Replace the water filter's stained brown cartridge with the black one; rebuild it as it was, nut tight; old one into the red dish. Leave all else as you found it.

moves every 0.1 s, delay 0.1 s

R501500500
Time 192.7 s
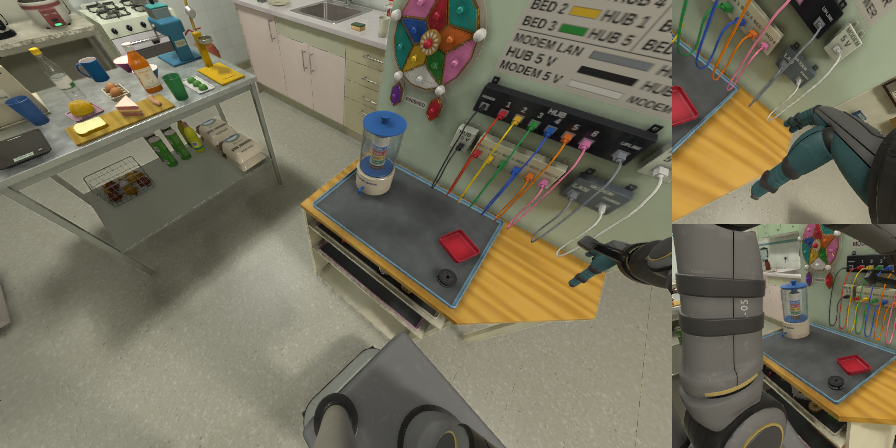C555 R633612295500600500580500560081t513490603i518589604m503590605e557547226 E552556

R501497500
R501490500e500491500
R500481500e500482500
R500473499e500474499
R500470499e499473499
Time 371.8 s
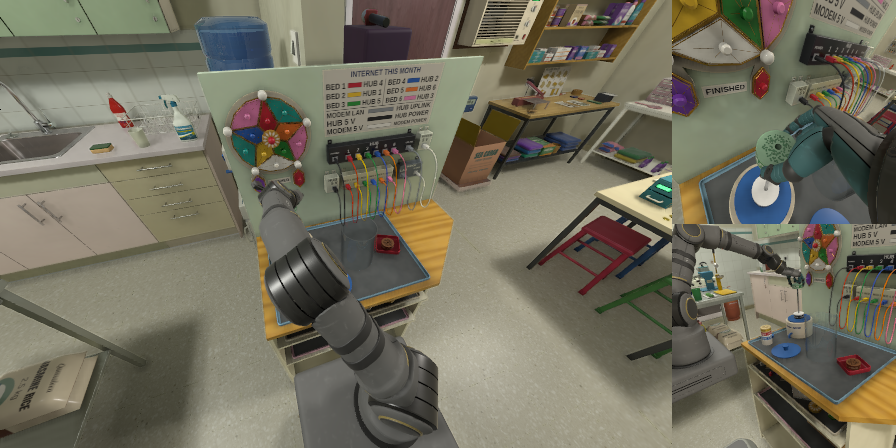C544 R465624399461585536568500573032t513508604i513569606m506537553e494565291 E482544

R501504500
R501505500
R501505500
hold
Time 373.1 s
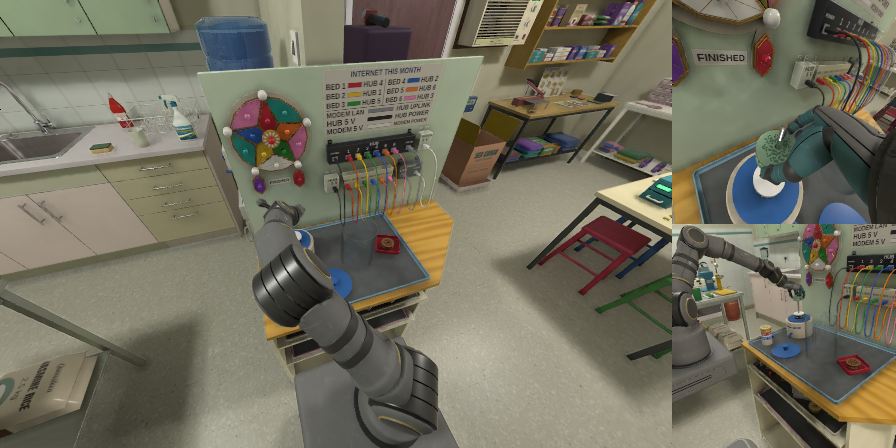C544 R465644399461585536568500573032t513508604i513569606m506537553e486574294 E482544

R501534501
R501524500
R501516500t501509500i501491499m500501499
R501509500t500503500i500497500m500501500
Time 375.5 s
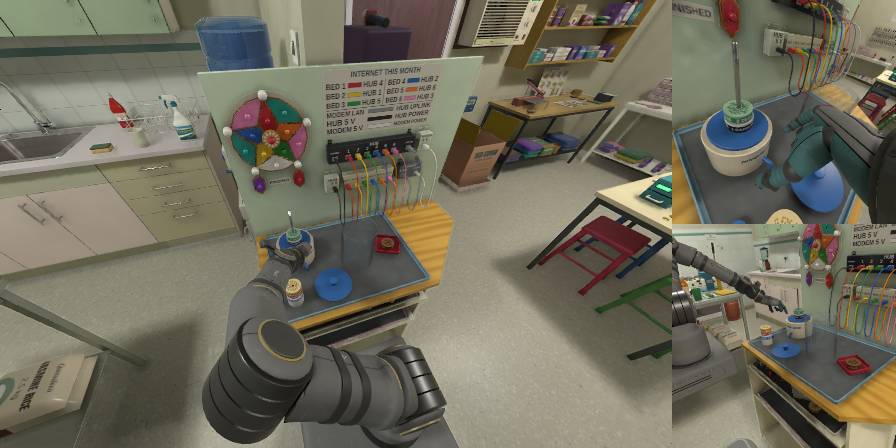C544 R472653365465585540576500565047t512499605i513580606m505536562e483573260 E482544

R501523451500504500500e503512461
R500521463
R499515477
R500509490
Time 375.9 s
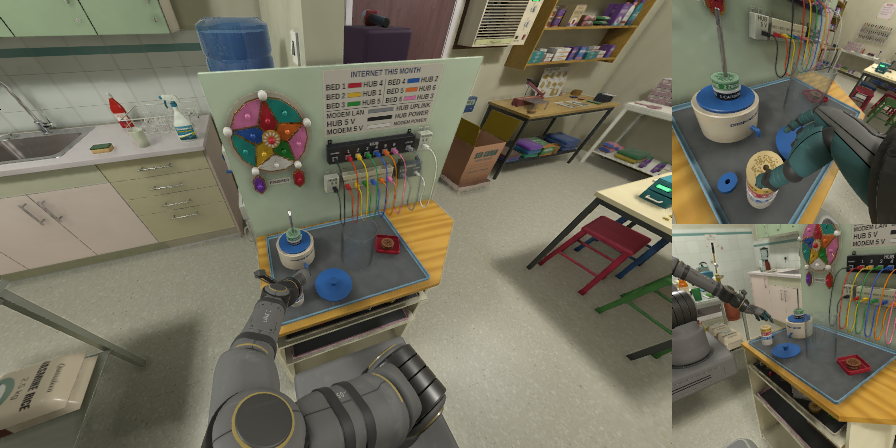C544 R472660349467584542578500562047t512499605i513580606m505536562e483576250 E482544

R500503497
hold
hold
R498506504499500500500
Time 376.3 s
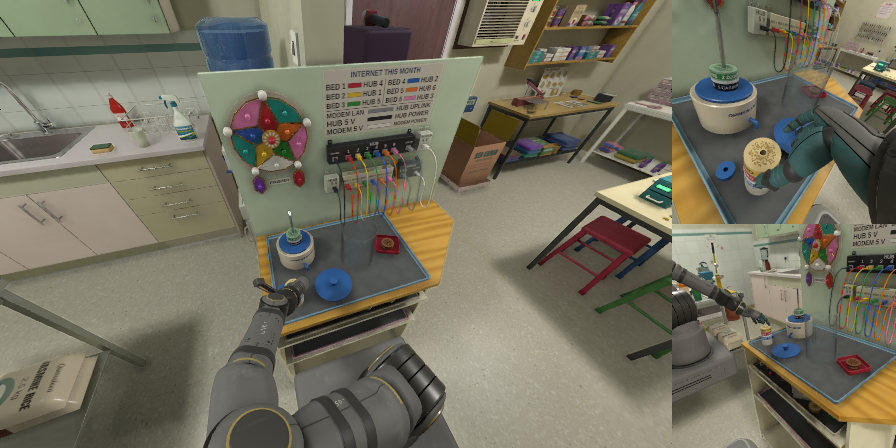C544 R471663346467584542578500562047t512499605i513580606m505536562e483578248 E482544

R496513507
R494516509
R495515509t500502500i500498500
R496513508t500505500i500496500
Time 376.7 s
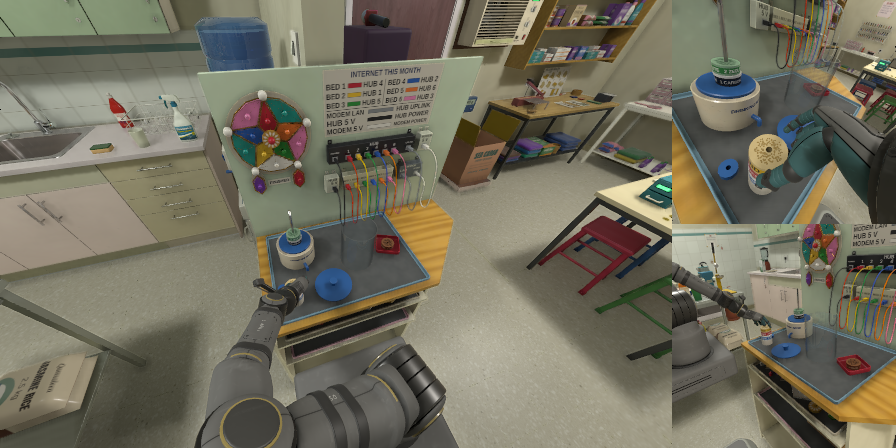C544 R470667348467585542578500562047t512499605i513580606m505536562e480580250 E482544

R497511506
R498507504t500504500i500496500
Rt500504500i500496500
Rt500504500i500496500
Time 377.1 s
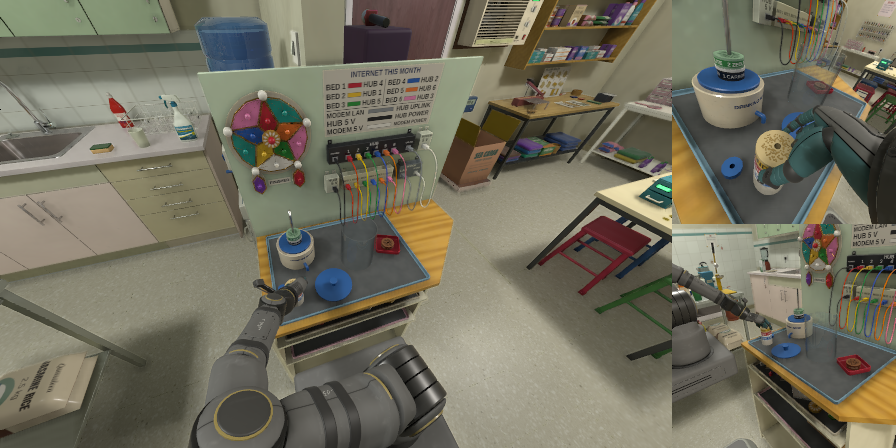C544 R468670350467585541578500562038t513505605i513574606m505536562e477583253 E482544

Ri500496500
Rt500503500i500496500
Rt500503500i500496500
Rt500499500i500501500
Rt500503500i500497500
Rt501507500i501493500m500500498
Rt501511499i501489499m500500497
hold
Rt501511499i501488499m500500497
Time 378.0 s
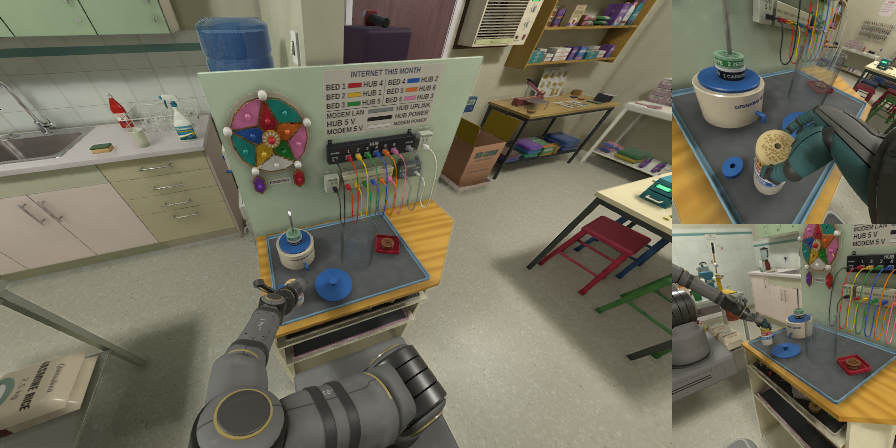C544 R468670350467585541578500562032t513509604i513569605m505537559e477583253 E482544

Rt501512499
R501499501m500500497
R501495501
R501488502
R500474507500499500500m500500498
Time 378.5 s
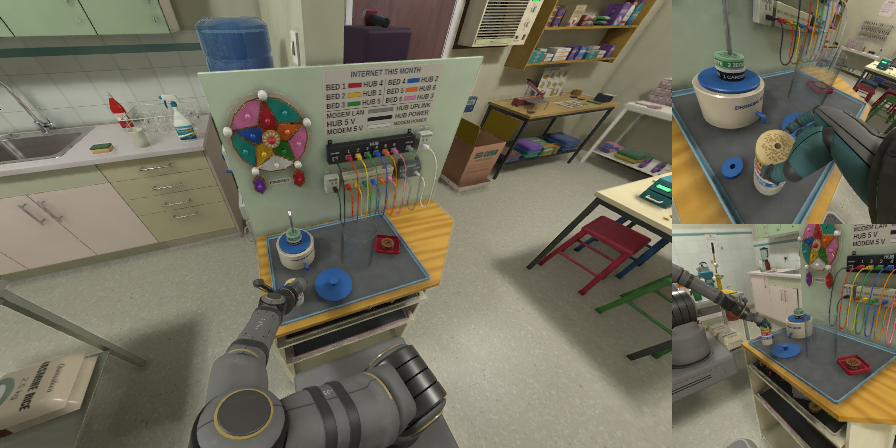C544 R468670350467585541578500562032t513509604i513569605m506537556e477583253 E482544

R500462513500498499500
R499452522500497500500
R498450529500496500500m500501498
R498450535500496500500
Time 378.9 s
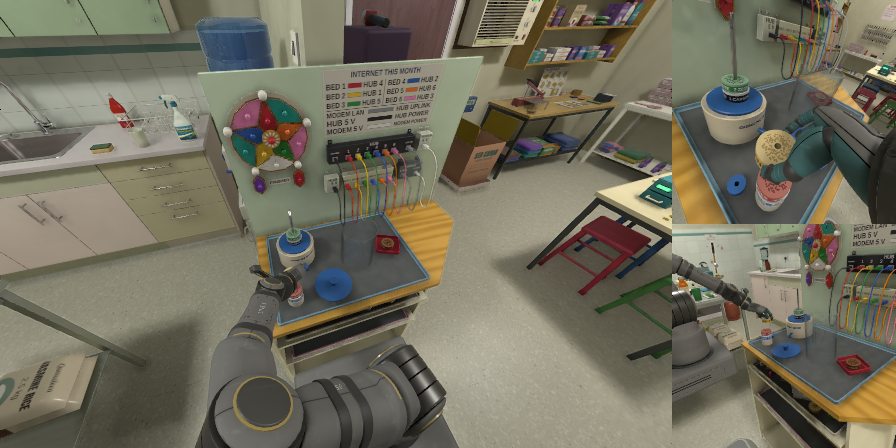C544 R468654356466585540576500565032t513509604i513569605m506537554e484573256 E482544

R498451539500496500500
R498452541500496500500
R498454543500495500500
R497455544501495500500
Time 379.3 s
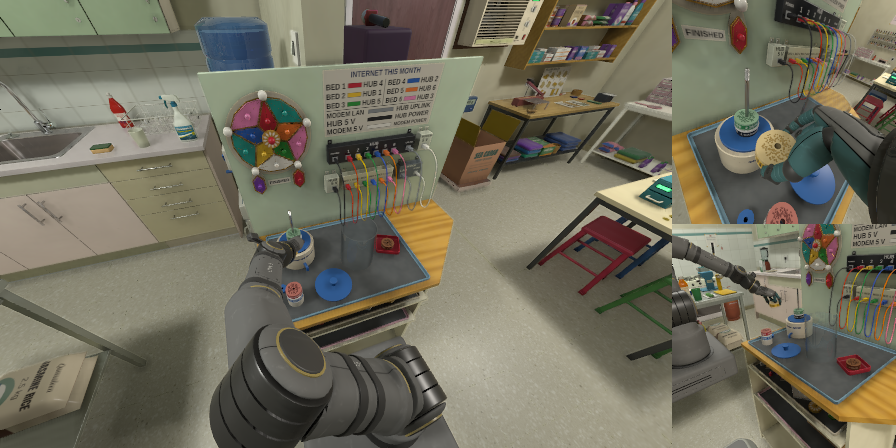C544 R467639368464585538574500568032t513509604i513569605m506538553e488567263 E482544

R497457545501495500500
R497458547501496501500
R497461548500496501500
R497468547
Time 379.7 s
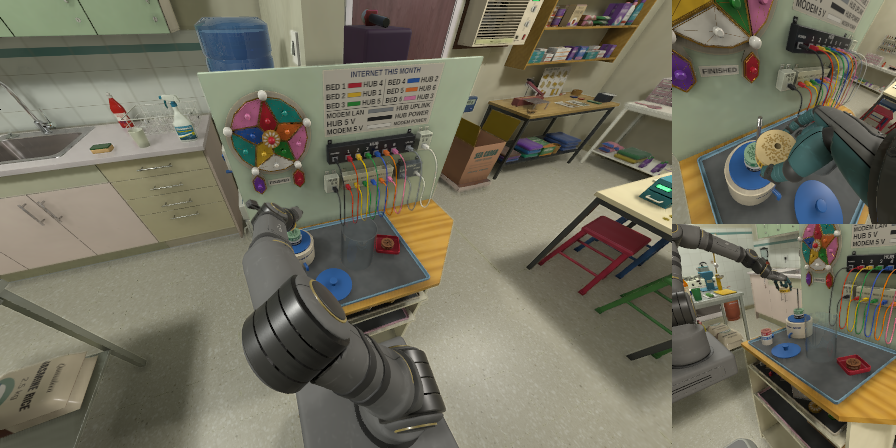C544 R466623386462585536569500572032t513509604i513569605m506538553e494562278 E482544

R497478543500498500500
R498493532
R499505521
R500513510
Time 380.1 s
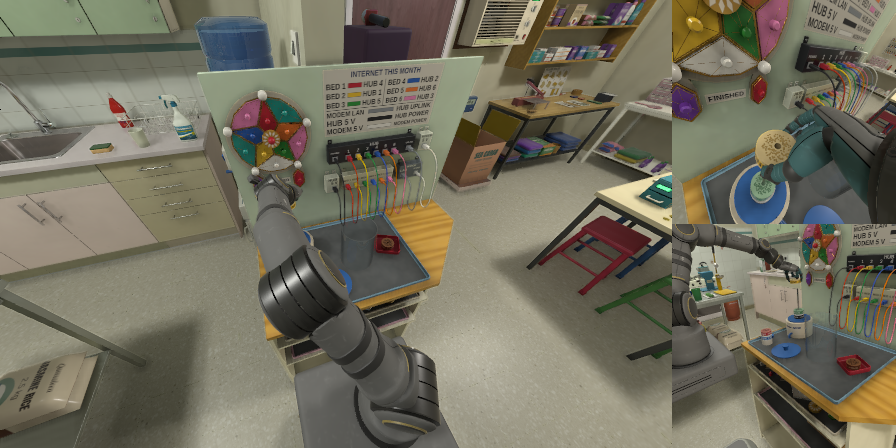C544 R465618397462585535568500573032t513509604i513569605m506538553e493564287 E482544

R500514504
R501511501
R501507500
R501504500
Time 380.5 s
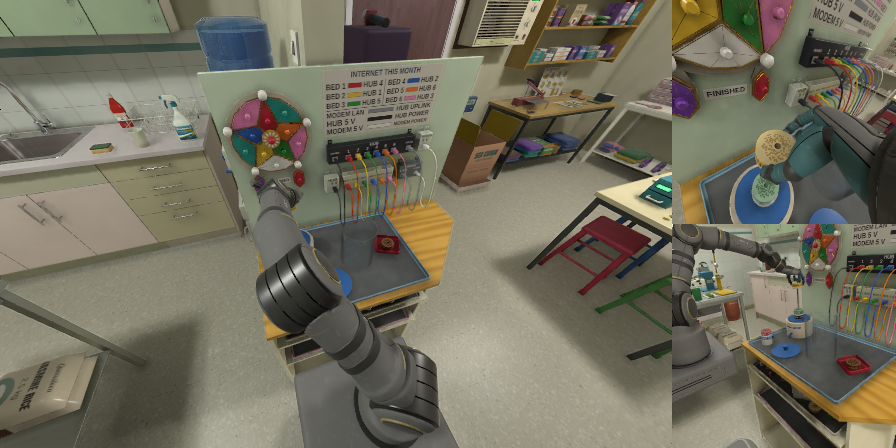C544 R465622399462585536568500573032t513509604i513569605m506538553e492567289 E482544

hold
R501501501
hold
hold
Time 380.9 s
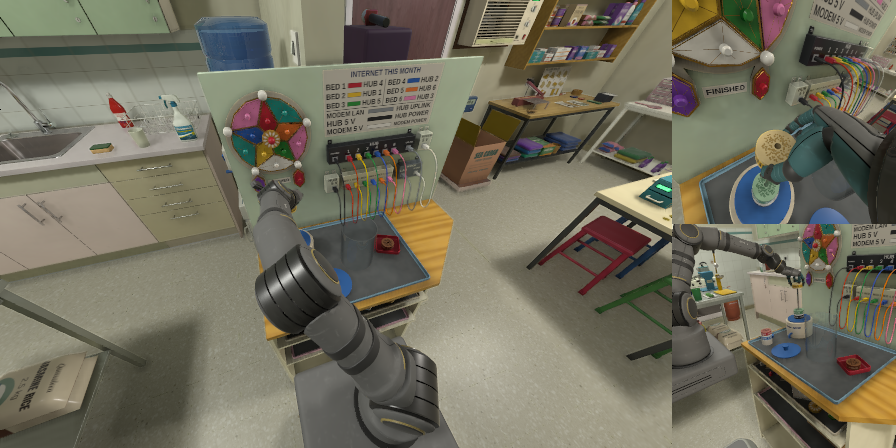C544 R465623399462585536568500573032t513509604i513569605m506538553e491567289 E482544

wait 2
R501500500
R501501499
R501502499
R501502500
R501503500
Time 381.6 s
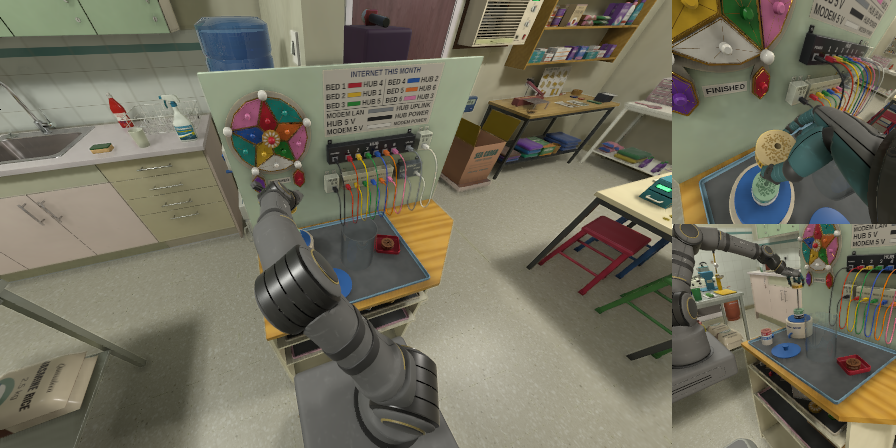C544 R465624399461585536568500573032t513509604i513569605m506538553e491567289 E482544

R501504500
R501505500
R501505501
hold
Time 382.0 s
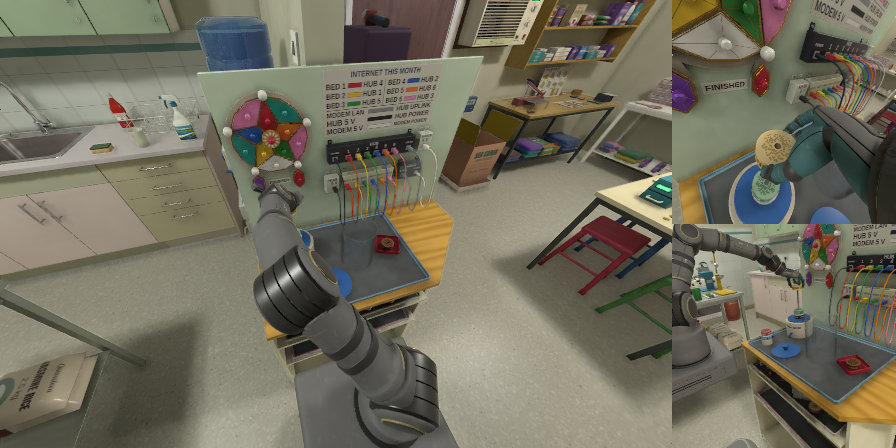C544 R465626399462585536568500573032t513509604i513569605m506538553e491568289 E482544

hold
R501500500
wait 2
R501508500
R501519501
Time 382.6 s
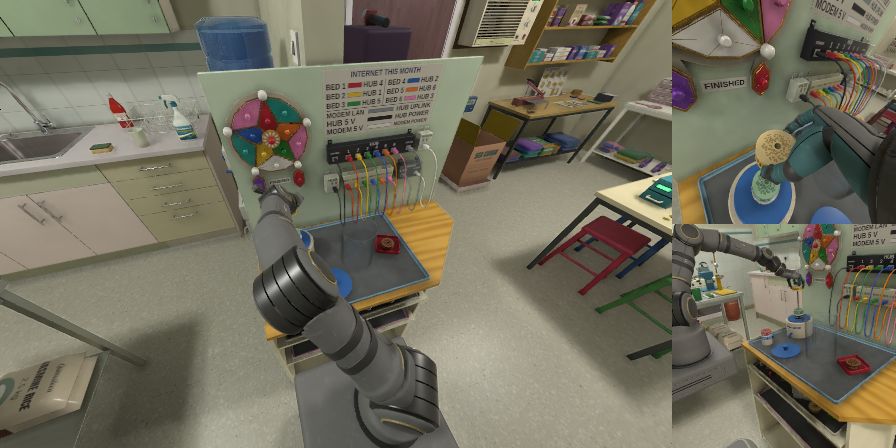C544 R465626399462585536568500573032t513509604i513569605m506538553e490568289 E482544

R501532501
R501539501
R501543500
R501542500
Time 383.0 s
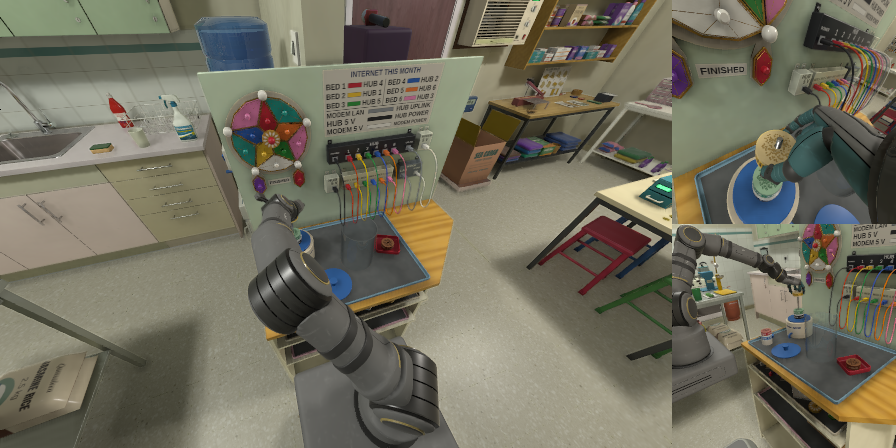C544 R465636399462585536568500573032t513509604i513569605m506538553e488571291 E482544

R501536500
R501527500
R501518500
R501512500t502509499i500492499
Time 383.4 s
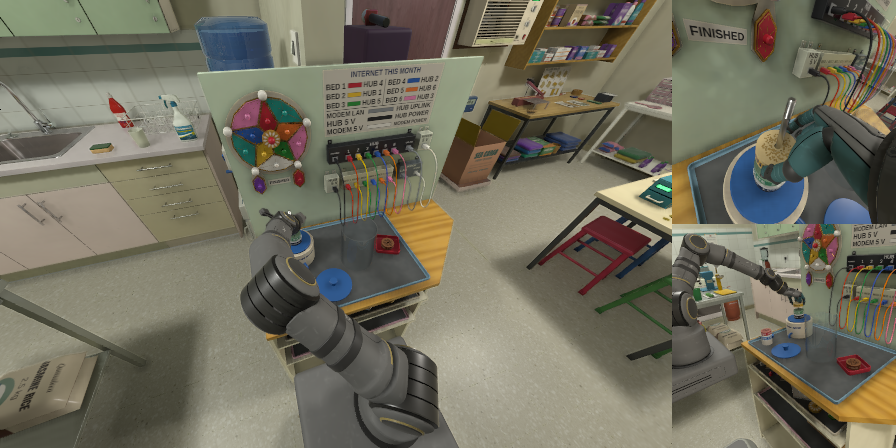C544 R465650399462585536568500573032t513509604i513569605m506538553e483577293 E482544

R501507500t501503500i500497500
R501504500t500499500i500501500
Rt499499500i500501500
Rt499498500i500502500
